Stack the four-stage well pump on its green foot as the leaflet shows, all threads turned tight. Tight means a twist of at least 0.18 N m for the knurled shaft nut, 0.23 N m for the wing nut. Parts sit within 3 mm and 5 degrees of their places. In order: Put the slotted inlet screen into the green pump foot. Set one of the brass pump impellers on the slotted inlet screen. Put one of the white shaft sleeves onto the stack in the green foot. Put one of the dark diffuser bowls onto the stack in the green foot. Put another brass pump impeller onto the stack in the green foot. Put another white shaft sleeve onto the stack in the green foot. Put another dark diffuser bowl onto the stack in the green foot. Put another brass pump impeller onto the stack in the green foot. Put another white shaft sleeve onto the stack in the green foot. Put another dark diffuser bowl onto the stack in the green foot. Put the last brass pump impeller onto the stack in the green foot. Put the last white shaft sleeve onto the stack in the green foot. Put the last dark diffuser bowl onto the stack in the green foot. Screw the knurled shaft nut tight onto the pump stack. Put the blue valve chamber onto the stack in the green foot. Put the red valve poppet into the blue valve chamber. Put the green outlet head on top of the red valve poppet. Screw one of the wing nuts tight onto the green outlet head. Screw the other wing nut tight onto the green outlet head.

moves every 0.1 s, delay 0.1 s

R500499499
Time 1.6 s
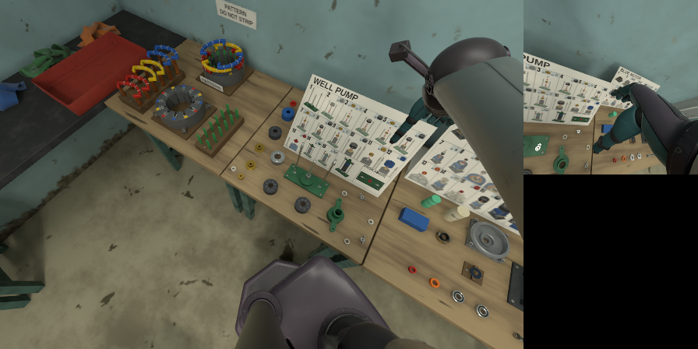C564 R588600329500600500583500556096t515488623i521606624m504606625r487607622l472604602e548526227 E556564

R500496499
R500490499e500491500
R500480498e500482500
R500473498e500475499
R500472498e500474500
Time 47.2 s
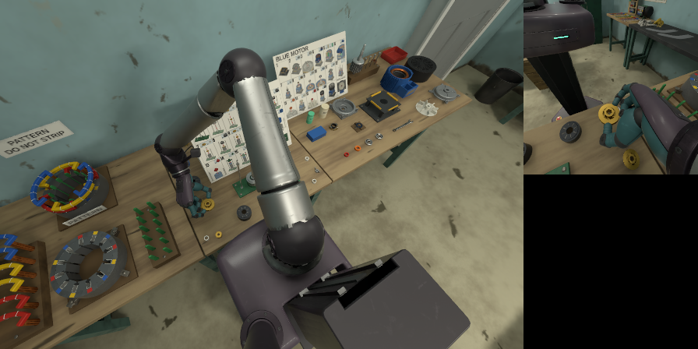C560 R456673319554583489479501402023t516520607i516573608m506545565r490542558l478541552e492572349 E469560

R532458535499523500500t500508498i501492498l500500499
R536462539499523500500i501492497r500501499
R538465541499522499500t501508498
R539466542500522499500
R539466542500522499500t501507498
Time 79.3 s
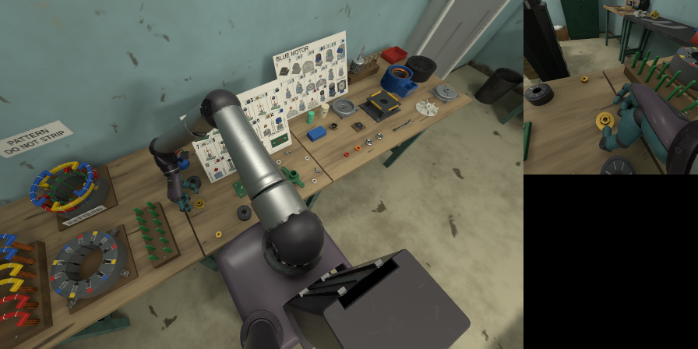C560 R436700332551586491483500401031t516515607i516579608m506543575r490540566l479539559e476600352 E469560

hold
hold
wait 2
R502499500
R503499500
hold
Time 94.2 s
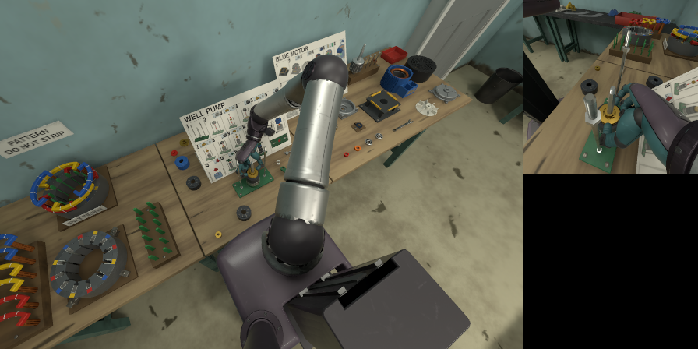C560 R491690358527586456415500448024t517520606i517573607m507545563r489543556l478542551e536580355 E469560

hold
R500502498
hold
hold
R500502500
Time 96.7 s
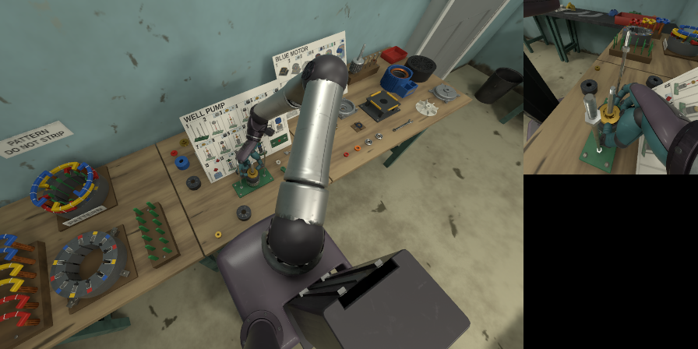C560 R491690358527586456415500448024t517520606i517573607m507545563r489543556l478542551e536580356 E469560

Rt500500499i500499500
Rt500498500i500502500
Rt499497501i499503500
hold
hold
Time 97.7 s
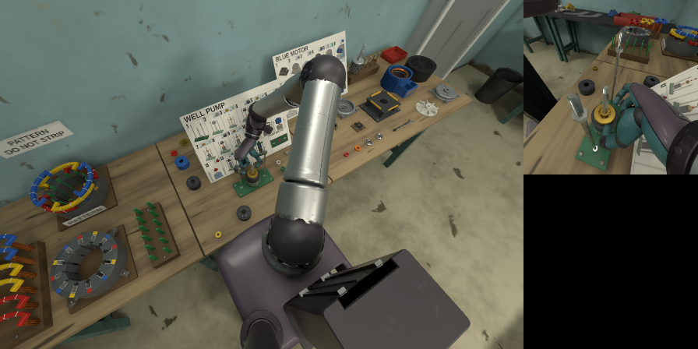C560 R490689360527586456415500448029t516517607i516576607m507545563r489543556l478542551e535580356 E469560

Rm500498507r500499504l501498506
Rm500500506r500499503l501499503
Rm500500504r500500502
R500490499t500505500i500495500m500500503r500499505l501499504
R500474499
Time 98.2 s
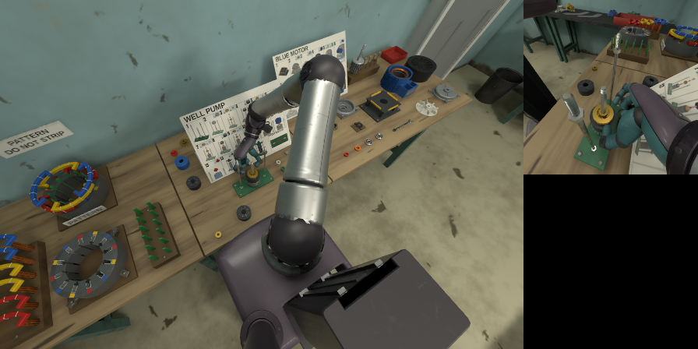C560 R490688360527586456415500448029t517516607i516577608m507544573r490541562l478540556e535580356 E469560

R500455500i500495500
R501442500t501503500i501495500
R504435500t500502500
R508433502501500500500
R519438507501500501500t500503500
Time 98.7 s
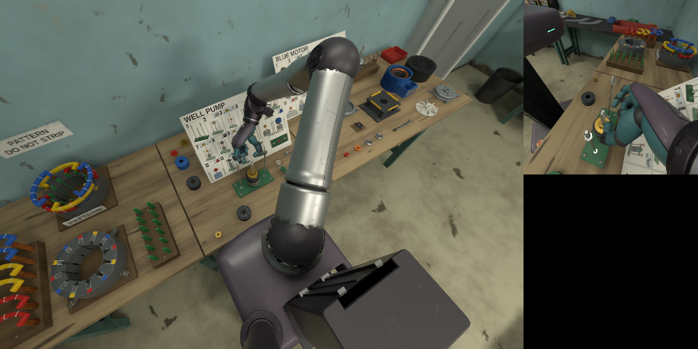C560 R490667361527586457415501448018t517523607i517569608m507543574r490540566l479539560e536567349 E469560

R531446513502500501500t500501499i500498499l500500499
R545462519502500502500t501502500i500499500l500501500
R554481523503500502500t500501499i500497499l500500499
R559500526503501502500t501500500i500501500l501500500
R560515526504501502500t500501500l501500500
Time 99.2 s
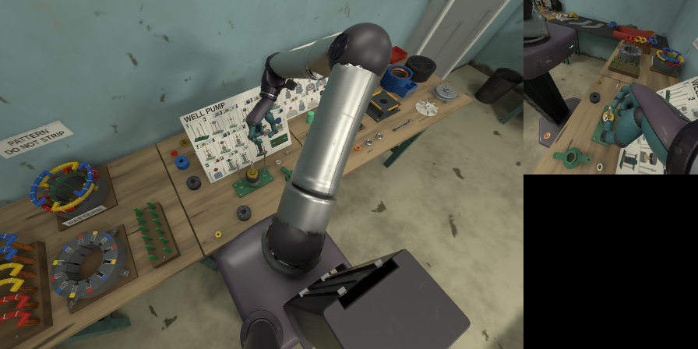C560 R507649369525588460415500448014t517525606i517566607m507543574r490540566l479539559e543556338 E469560

R558525525504500502500
R556530524504500502500
R554535523503500502500
R551539522503500502500
R547544520503500501500
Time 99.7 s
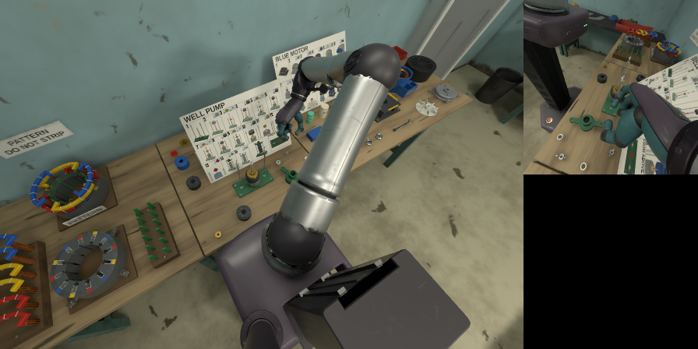C560 R529659379521591464414500449014t517526606i517568607m507543574r490540566l479539559e553566342 E469560

R542548518504500501500
R536553515
R530558512503500501500
R523559509
R515556505502500500500
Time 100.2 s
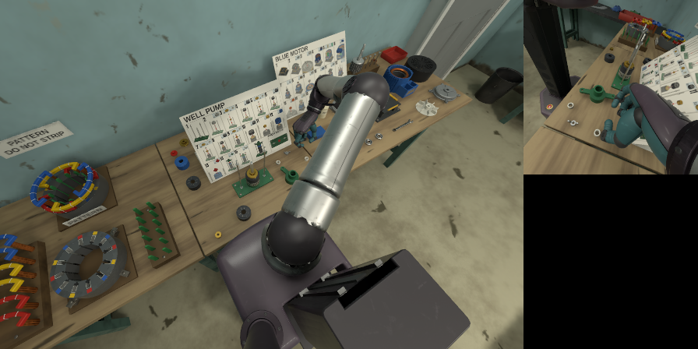C560 R548684388519593468414500449014t517526606i517568607m507543574r490540566l479539559e559586349 E469560

R508547503
R504536501
R501523500
R500512499
hold
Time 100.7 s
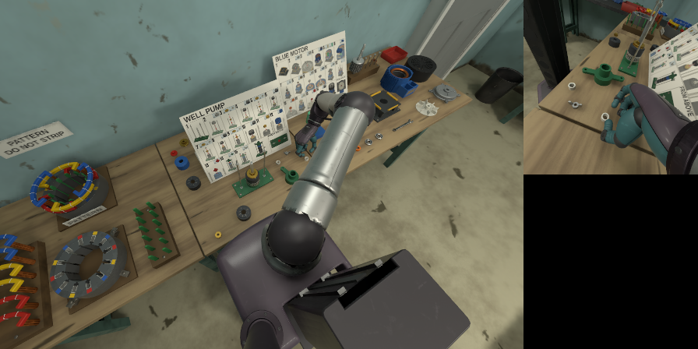C560 R552702389519593469414500449014t517526606i517568607m507543574r490540566l479539559e560601353 E469560

hold
hold
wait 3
R499500499500495501500
R498501498500490501500
R499505496500486501500
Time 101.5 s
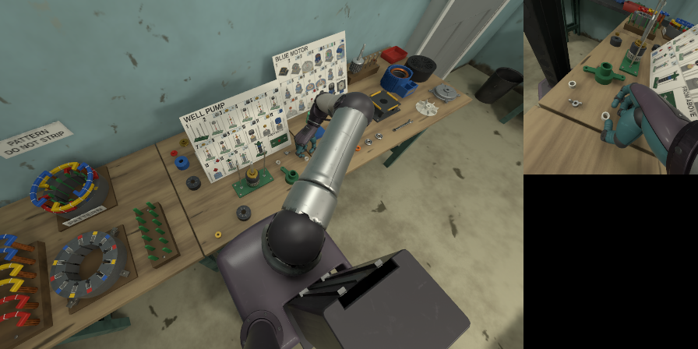C560 R552703389519593469415500448014t517526606i517568607m507543574r490540566l479539559e560602353 E469560

R500509494500487500500
R502515494500491500500
R502518495
R502514497
hold
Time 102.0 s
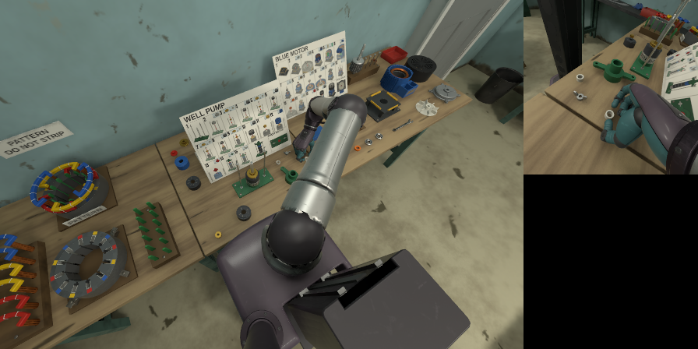C560 R552708388523593472424499435014t517526606i517568607m507543574r490540566l479539559e557605355 E469560

hold
hold
Rt500505500i500495500
hold
hold
Ri500495500
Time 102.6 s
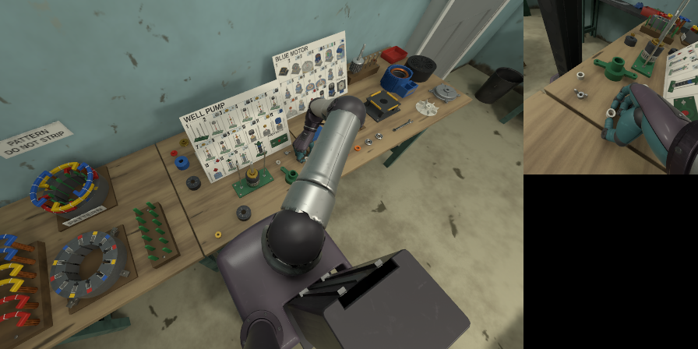C560 R552709388523593473424500435008t517530606i518564607m507543574r490540566l479539559e557607355 E469560

hold
Rt500501500i500495500
Rt500499499i500499499
Rt501503498i501497498m500500498r500500498l500500499
Rt501506497i501495497m500500497r500500497l500500497
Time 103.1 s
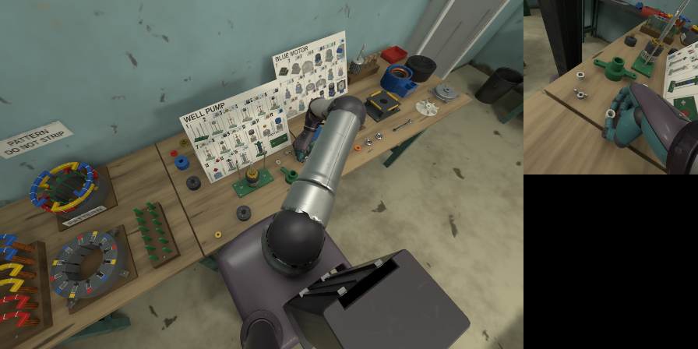C560 R552709388523593473424500435006t517530606i518561608m507543574r490540566l479539559e557607355 E469560

Rt501507497m500500497
Rt500507497i501492497m500500497r500500497l501500497
Rm500500497r500500497
R499496499m500500497l501501498
R498483498m500500497r500501497l500500498
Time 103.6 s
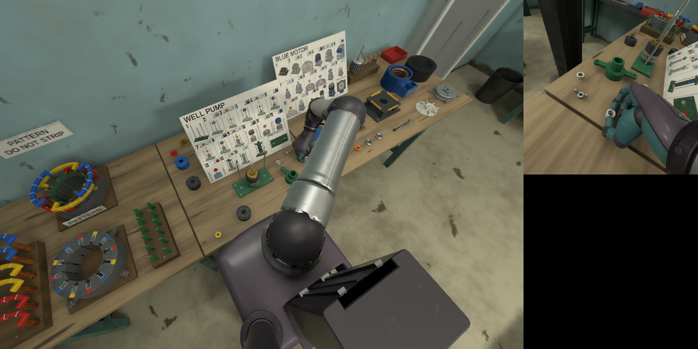C560 R552709388523593473424500435004t518532606i518560608m507543569r490540561l479539555e557607355 E469560

R497467497
R493451495501501500500m500500497r500501497l500500498
R487443492500502500500
R480440489500503500500
R474441486500504500500m500501498r500501498l500501499
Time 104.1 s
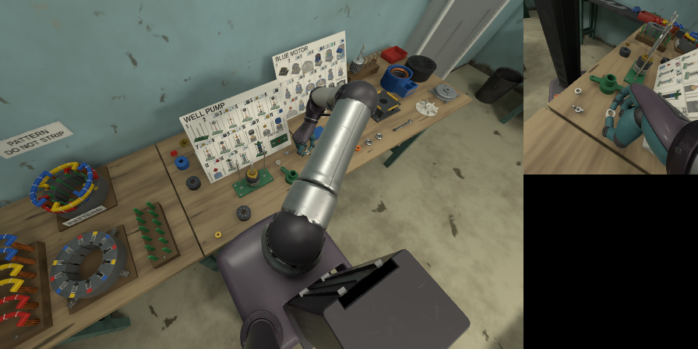C560 R549692386523594473423500436004t518532606i518561608m507543565r490541558l479540553e558593352 E469560

R469445483500505500500e498452480
R465448481500505500500
R460452479499506500500m500501499r500501499l500501499
R457455478499506500500
R455458476499507500500
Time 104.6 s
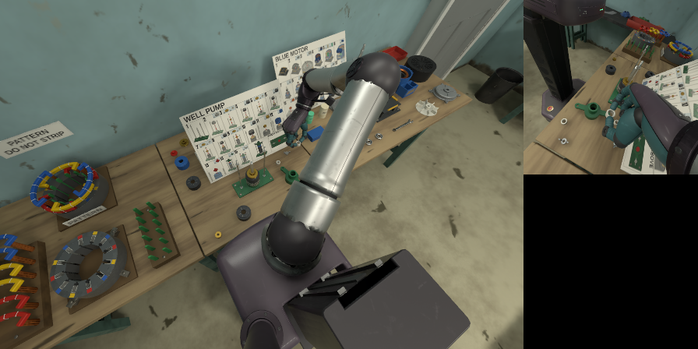C560 R536671380521594472419501441005t518532606i518561608m507545563r490542556l478541551e556571343 E469560

R453461475500507501500
R451463474500508501500
R450466474500508501500
R448472473499508500500
R447481472499508500500
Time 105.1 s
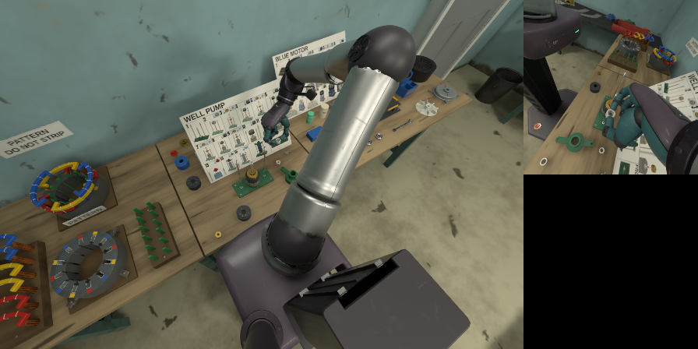C560 R515654369518594470413500450005t518532606i518561608m507545562r490542556l478541551e550555334 E469560

R449500473500508500500
R455518476500507501500
R467533482500505501500
R480540489500503501500
R492536495
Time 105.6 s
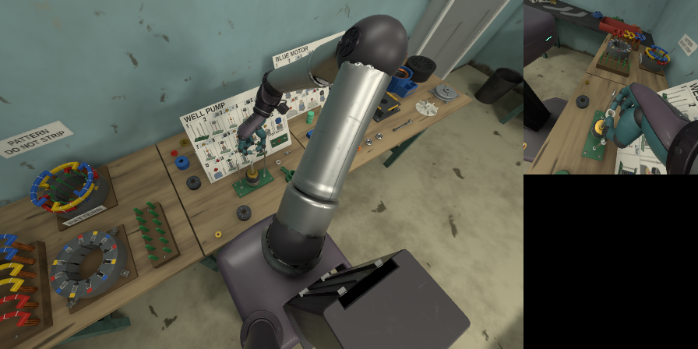C560 R493657358515593467408500460005t518532606i518561608m507545562r490542556l478541551e544551332 E469560

R498528498
R500516498
hold
R500501499
hold
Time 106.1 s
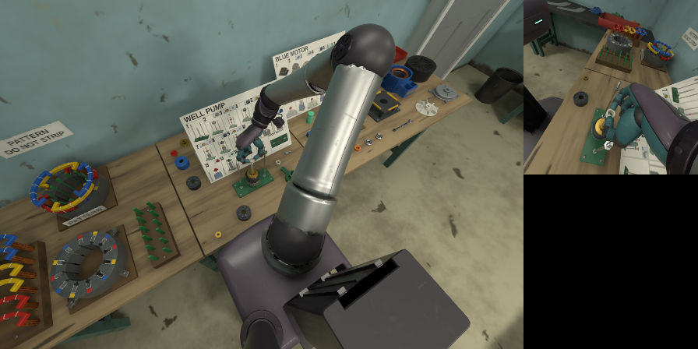C560 R492666357514593467408500461005t518532606i518561608m507545562r490542556l478541551e544557338 E469560

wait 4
R499506500500501500500
R499514500t500506497i502491495
R499522500
R500527500
R500533499
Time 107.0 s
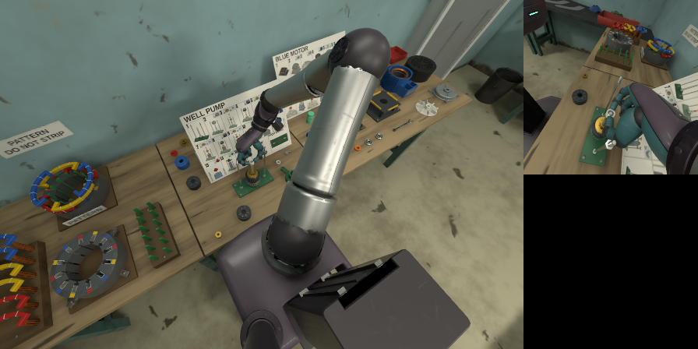C560 R491672358513593467408500462005t518532606i518560608m507545562r490542556l478541551e544559340 E469560

R500537499
R500534499
R501526499
R500515499
R500506499
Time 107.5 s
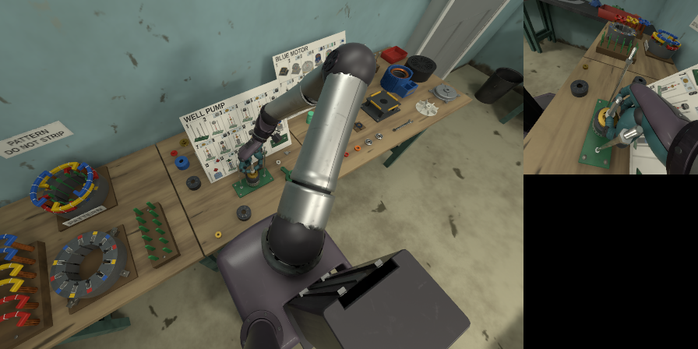C560 R491686357514593467408500462005t518532606i518560608m507545562r490542556l478541551e544569347 E469560

hold
hold
Rt500503499i500495498
R500500499t499500500i500499500
Rt500498500i500502500
Rt500495500i500504500
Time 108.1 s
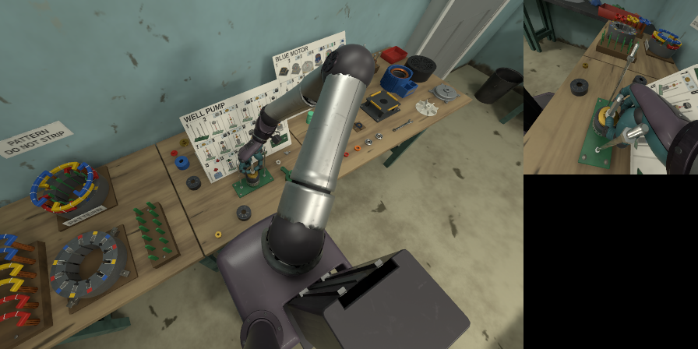C560 R491687358513593467408500461005t518532606i518560608m507545562r490542556l478541551e544570348 E469560

Rt499489500i499511500m500499503r500499502l500499501
Rt497482505i497522506m500499506r500497503l501497503
Rt497481512i497521512r500498506l501498505
Rt498481512m500500506r500499504
Rt498482508m500500506r500500503
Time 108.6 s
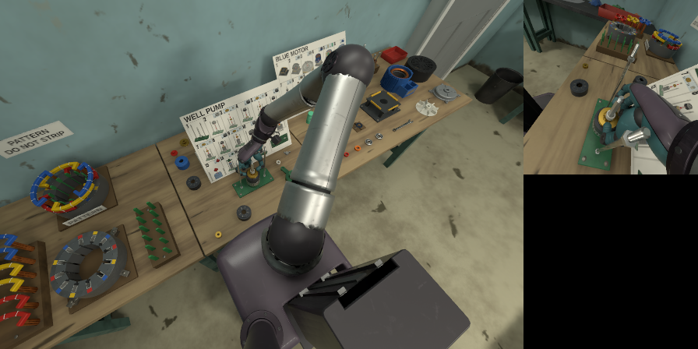C560 R491687357513593467408500461024t517522609i516578612m507544567r490540558l478539553e544570348 E469560

Rt497484503r500500502l500501503
R502494505t496485500r500500502l500500504
R499484511t494487498m500500501r500500502l500500502
R498468514t494487497r500500502l500500501
R499452509t499490497r500500502
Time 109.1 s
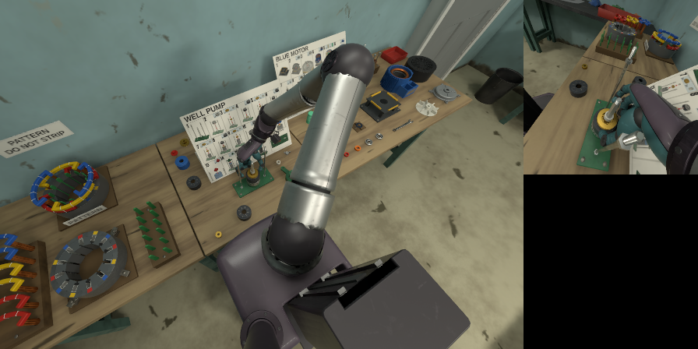C560 R491686358514593467408500462041t515509621i515586620m507544573r490540563l478539559e544569348 E469560

R500441502t503503499l501500501
R500436497499501499500t504508500
R499438489498504499500t503508501
R496444479496509499500
R495456467494514498500t501502500
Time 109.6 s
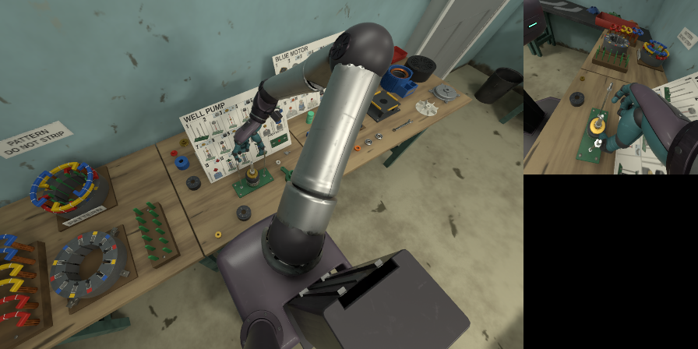C560 R490661360514593467407500463044t514506618i515586620m507544574r490540566l479539560e543554336 E469560

R493472459492518498500
R493487454492520498500
R492496452491520499500
R493502451491521500500
R493509451491521500500
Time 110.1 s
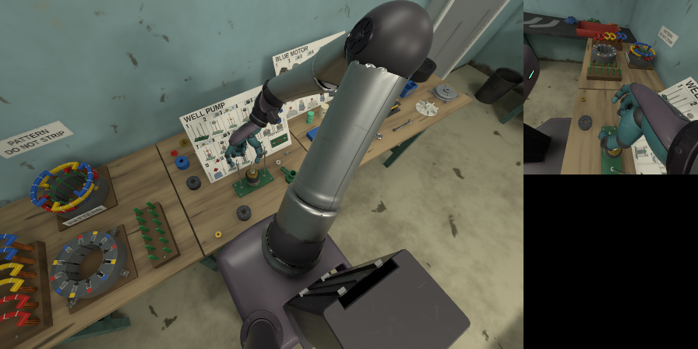C560 R487648343506589455401500488042t515508618i515586620m507544574r490540566l479539560e542541320 E469560

R494521456492519500500
R495538464494515500500
R497551476496511501500
R499560487
R500563494
